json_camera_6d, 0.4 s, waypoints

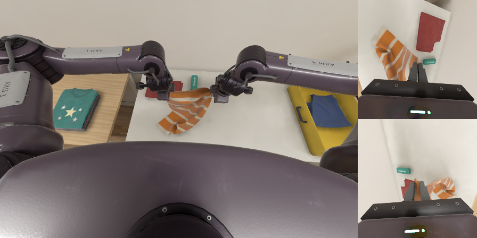R 182 -130 595, 2 -7 100, -5 100 7, 13. L -61 -141 602, 3 -7 100, 5 -100 -7, 3. Base. Head 3 66. Camera 846, 0 -40 -91
{"right": {"position": [0.182, -0.130, 0.595], "rotation": [0.998, 0.052, -0.018, -0.050, 0.996, 0.072], "gripper": 0.013}, "left": {"position": [-0.061, -0.141, 0.602], "rotation": [-0.998, -0.050, 0.022, 0.049, -0.996, -0.072], "gripper": 0.003}, "base": [0.000, 0.000, 0.000], "head": [0.052, 1.150]}

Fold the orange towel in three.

{"right": {"position": [0.179, -0.131, 0.595], "rotation": [0.998, 0.052, -0.020, -0.050, 0.996, 0.072], "gripper": 0.007}, "left": {"position": [-0.064, -0.142, 0.602], "rotation": [-0.999, -0.050, 0.023, 0.048, -0.996, -0.074], "gripper": 0.000}, "base": [-0.002, -0.015, 0.000], "head": [0.052, 1.150]}
